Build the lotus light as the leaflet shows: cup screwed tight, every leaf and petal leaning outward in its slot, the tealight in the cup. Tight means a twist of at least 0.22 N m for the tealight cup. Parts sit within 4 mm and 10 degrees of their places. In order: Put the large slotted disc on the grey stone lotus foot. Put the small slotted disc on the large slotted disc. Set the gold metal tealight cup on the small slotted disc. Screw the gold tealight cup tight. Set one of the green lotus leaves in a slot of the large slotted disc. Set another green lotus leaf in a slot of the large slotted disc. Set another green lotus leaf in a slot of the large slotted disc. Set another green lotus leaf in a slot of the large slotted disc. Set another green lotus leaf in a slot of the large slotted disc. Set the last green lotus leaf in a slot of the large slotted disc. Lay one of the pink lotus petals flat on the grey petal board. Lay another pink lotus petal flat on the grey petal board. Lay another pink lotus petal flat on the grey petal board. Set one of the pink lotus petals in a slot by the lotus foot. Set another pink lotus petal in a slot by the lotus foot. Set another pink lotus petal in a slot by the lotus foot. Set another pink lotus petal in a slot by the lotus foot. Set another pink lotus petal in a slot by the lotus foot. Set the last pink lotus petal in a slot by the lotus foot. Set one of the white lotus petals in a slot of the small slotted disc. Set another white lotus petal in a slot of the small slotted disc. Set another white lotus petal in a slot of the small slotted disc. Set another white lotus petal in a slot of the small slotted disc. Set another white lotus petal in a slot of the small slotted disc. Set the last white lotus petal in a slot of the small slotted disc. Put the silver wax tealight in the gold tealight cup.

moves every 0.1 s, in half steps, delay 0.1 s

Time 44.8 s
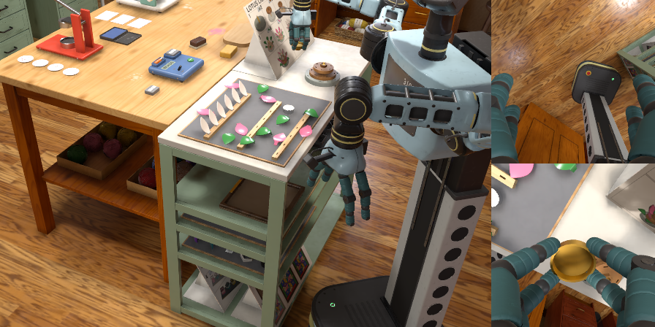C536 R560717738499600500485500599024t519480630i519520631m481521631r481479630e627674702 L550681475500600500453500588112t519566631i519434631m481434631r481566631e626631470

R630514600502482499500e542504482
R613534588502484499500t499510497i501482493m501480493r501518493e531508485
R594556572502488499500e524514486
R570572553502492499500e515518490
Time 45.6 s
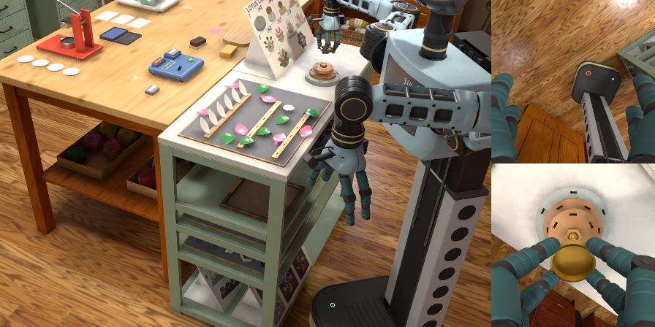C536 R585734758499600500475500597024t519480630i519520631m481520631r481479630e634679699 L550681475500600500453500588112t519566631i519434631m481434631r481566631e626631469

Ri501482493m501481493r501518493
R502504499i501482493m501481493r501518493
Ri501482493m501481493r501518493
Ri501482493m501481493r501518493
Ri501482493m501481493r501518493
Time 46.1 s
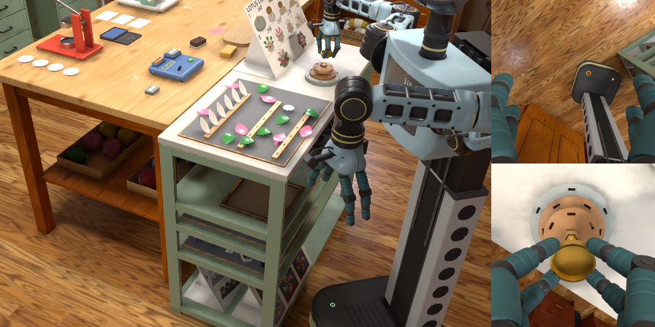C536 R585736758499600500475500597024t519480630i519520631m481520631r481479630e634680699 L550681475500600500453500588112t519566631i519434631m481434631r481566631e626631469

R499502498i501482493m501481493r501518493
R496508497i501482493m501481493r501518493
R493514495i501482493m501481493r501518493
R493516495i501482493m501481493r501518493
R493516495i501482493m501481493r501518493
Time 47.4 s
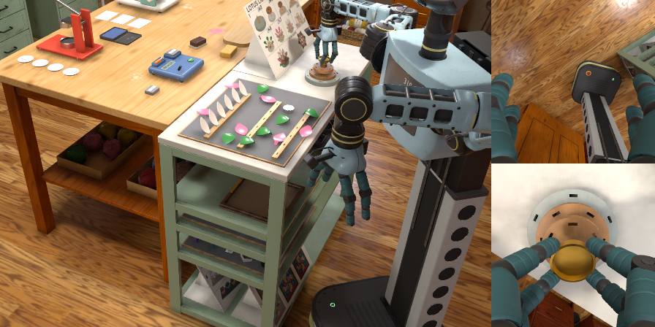C536 R584742757499600500474500596024t519480630i519520630m481520631r481479630e633681699 L550681475500600500453500588112t519566631i519434631m481434631r481566631e626631469

Ri502483494m502481493r502519493
Ri502482494m502481493r502519493
Ri502482494m502481493r502519493
R500500500500508500500i502482494m502481493r502519493
R500500500500546500500i502483493m502481493r502519493e496510502
R500500500500588500500i502483493m502481493r502519493
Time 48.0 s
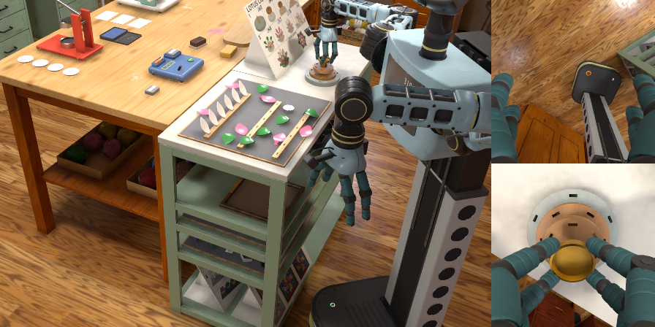C536 R584742757499600500480500598024t519480630i519520631m481520631r481479630e633682699 L550681475500600500453500588112t519566631i519434631m481434631r481566631e626631469

R501498502500622500500i502483493m502481493r502519493e499512498
R501498502500638500500i502483493m502481493r502519492
R503498501500642500500i502483493m502481493r502519492e499512498
R502500499500644500500i502483494m502481493r502519493
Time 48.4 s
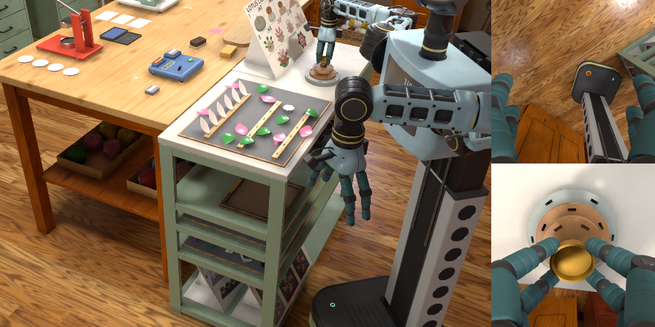C536 R584742758500600500548500588023t519480630i519520630m481520631r481478630e633683699 L550681475500600500453500588112t519566631i519434631m481434631r481566631e626631469

R502500499500644500500i502483494m502481493r502519493e497514499
R502498499500646500500i502483494m502481493r502519493
R500498500500646500500i502483493m502481493r502519492e496514500
R500498500500646500500i502483493m502481493r502519492
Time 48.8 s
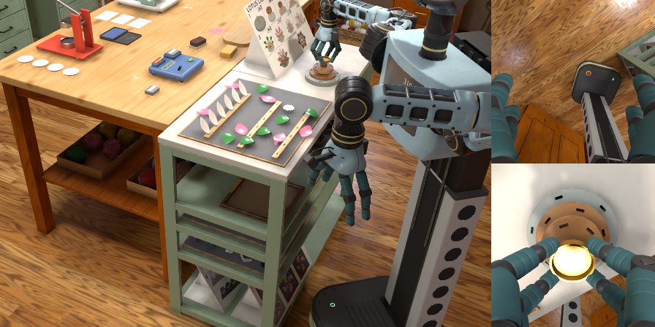C536 R584742757500600500597500526023t519480630i519520631m481520631r481479630e633685699 L550681475500600500453500588112t519566631i519434631m481434631r481566631e626631469

R502498499500644500500i502483493m502481493r502519492e496514500
R502498499500644500500i502483493m502481493r502519492
R502498499500644500500i502483493m502481493r502519492e495520498
R502498499500644500500i502483494m502481493r502519493
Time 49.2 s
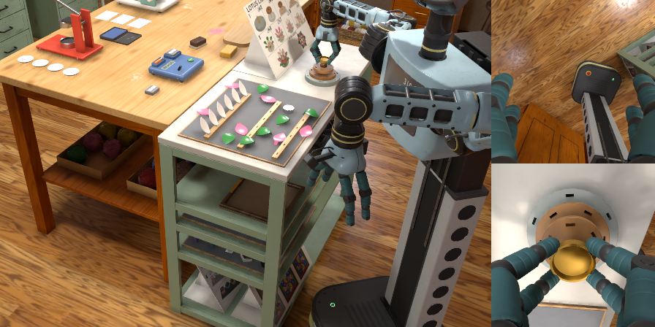C536 R584742757500600500586500448024t519480630i519520630m481520631r481479630e632687698 L550681475500600500453500588112t519566631i519434631m481434631r481566631e626631470

R502498499500646500500i502483494m502481493r502519493e496522495
R502498499500646500500i502483493m502481493r502519492
R500498500500646500500i502482493m502481493r502519492e492522497
R500498500500644500500i502482493m502481493r502519492
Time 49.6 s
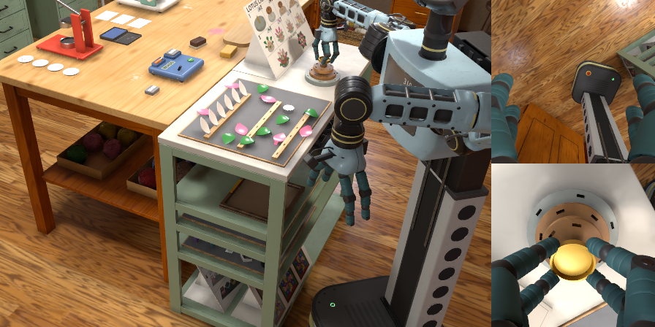C536 R584742757500600499522499402024t519480630i519520631m481520631r481479630e631690698 L550681475500600500453500588112t519566631i519434631m481434631r481566631e626631469

R500498500500644500500i502482493m502481493r502519493e492522497
R502498499500644500500i502482493m502481493r502519493
R500498500500644500500i502482493m502481493r502519493
R500498500500644500500i502482493m502481493r502519493e500500500
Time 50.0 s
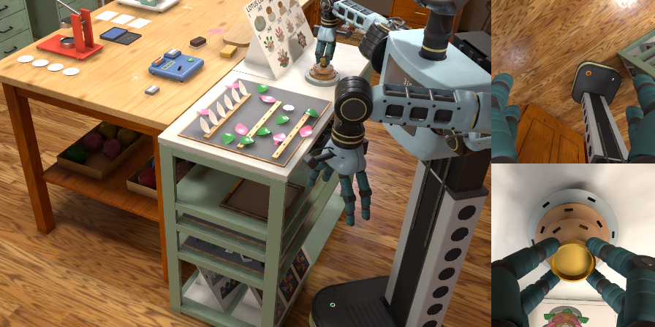C536 R584742757500600499445499417024t519480630i519520631m481520631r481479630e631693697 L550681475500600500453500588112t519566631i519434631m481434631r481566631e626631470

R500498500500644500500i502482493m502481493r502519493
R500498500500644500500i502482493m502481493r502519493
R500498500500646500500i502482493m502481493r502519493
R500498500500646500500i502482493m502481493r502519493
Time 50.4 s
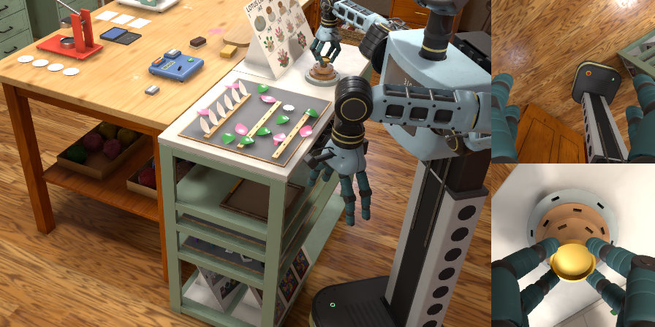C536 R584742757499600500402499482024t519480630i519520631m481520631r481479630e631694697 L550681475500600500453500588112t519566631i519434631m481434631r481566631e626631470

R500498500500644500500i502482493m502481493r502519492
R500498500500636500500i502482493m502481493r502519492
R500498500500600500500i502483493m502481493r502519492
Ri502483493m502481493r502519492
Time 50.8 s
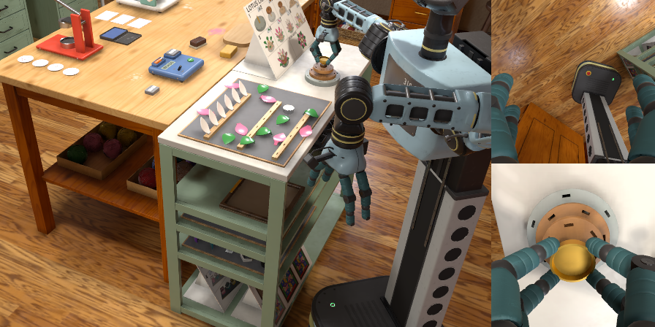C536 R584742757500600500416500554024t519480630i519520630m481520631r481479630e630695697 L550681475500600500453500588112t519566631i519434631m481434631r481566631e626631470

Ri502483493m502481493r502519492
Ri502483493m502481493r502519492
Ri502483494m502481493r502519493
Ri502483494m502481493r502519493
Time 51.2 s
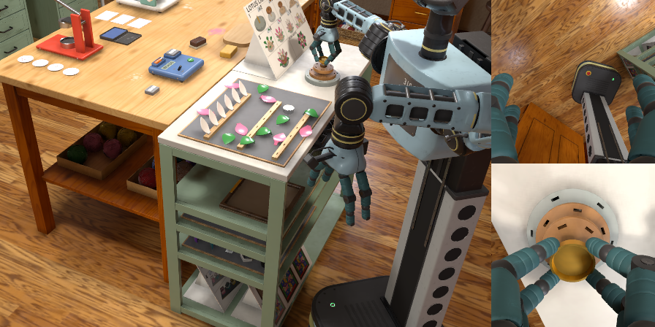C536 R584742757500600500421500561025t519479631i519520630m481520631r481478630e630695697 L550681475500600500453500588112t519566631i519434631m481434631r481566631e626631470

Rt499505499i501491497m501490497r501510497
Rt500499500i500500499m500501500r500500499
Rt500498500i500502500m500502500r500498500
Rt500496500i500504500m500504500r500497500
R502498499t500494500i500507500m500508500r500494500
Rt500493500i500509500m500509500r500493500
Ri500506500m500506500r500493500
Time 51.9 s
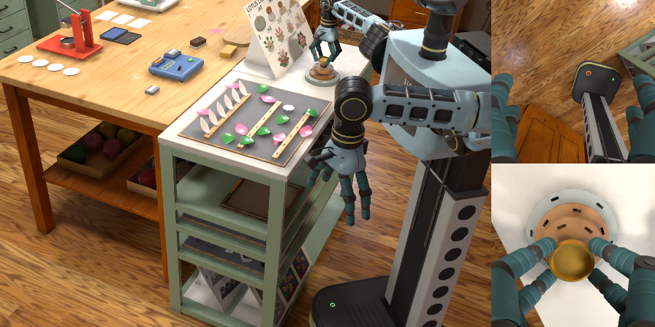C536 R584742757500600500421500561035t519474631i519525631m481526631r481473631e630695697 L550681475500600500453500588112t519566631i519434631m481434631r481566631e626631470

Rr500498500
hold
hold
R502500499500478500500t500501500
R502500499500436500500e503492501
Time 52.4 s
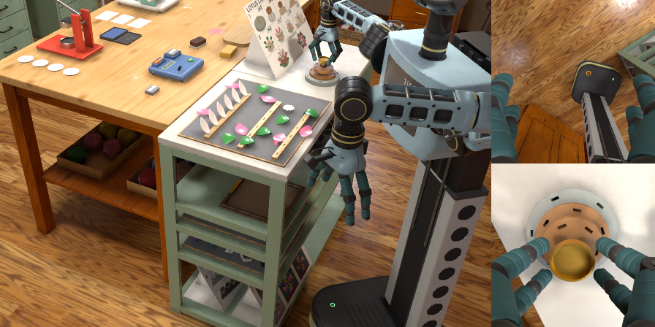C536 R584742757500600500421500561043t519470631i519530631m481530631r481470630e630695697 L550681475500600500453500588112t519566631i519434631m481434631r481566631e626631470

R502498499500394500500
R502498499500370500500e506482504
R502498499500360500500
R502498499500358500500e504482505
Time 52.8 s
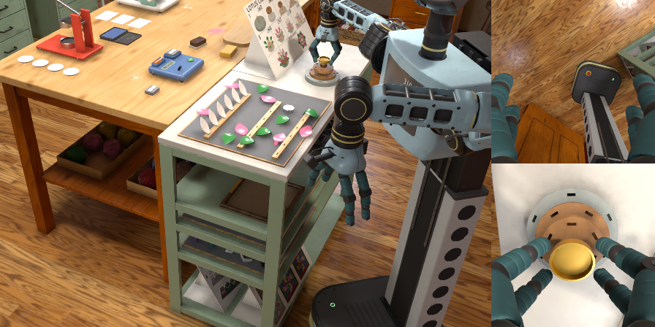C536 R584742757500600500401500511042t519471631i519530631m481530631r481470630e631692698 L550681475500600500453500588112t519566631i519434631m481434631r481566631e626631469

R502498499501358502500
R502498499501358502500e505484502
R502498499501358502500
R502498499500358500500e502484504
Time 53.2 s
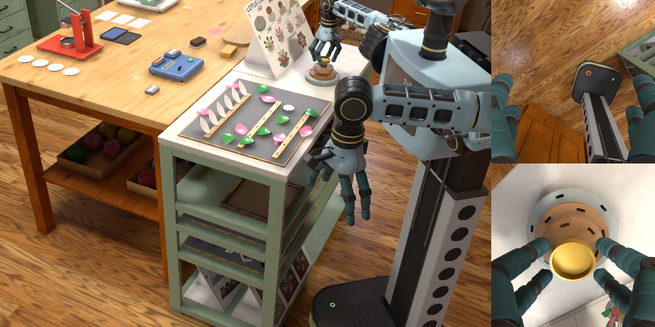C536 R584742757499600500423499437042t519471631i519530631m481530631r481470630e632689698 L550681475500600500453500588112t519566631i519434631m481434631r481566631e626631469

R502498499502358499500
R502500499502358499500e502486504
R501500497503358501500
R501500497500358500500e503488501
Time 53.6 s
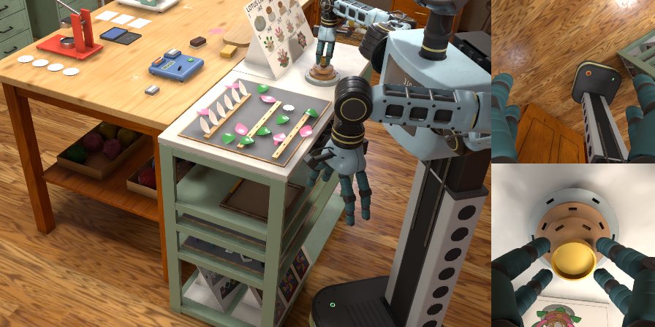C536 R584742758500600500491500400042t519471631i519530631m481530631r481470630e632687698 L550681475500600500453500588112t519566631i519434631m481434631r481566631e626631469

R502498499500358500500
R502498499500358500500e501490502
R502498499501356502500
R502498499501356502500e503490501
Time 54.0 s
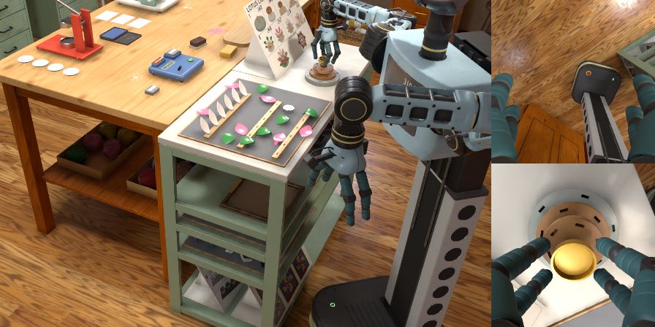C536 R584742757500600499565500424042t519471631i519530631m481530631r481470630e633685699 L550681475500600500453500588112t519566631i519434631m481434631r481566631e626631470

R502498499501358502500
R502498499501358502500e499492503
R502500499501358502500
R502500499503358501500e501494502
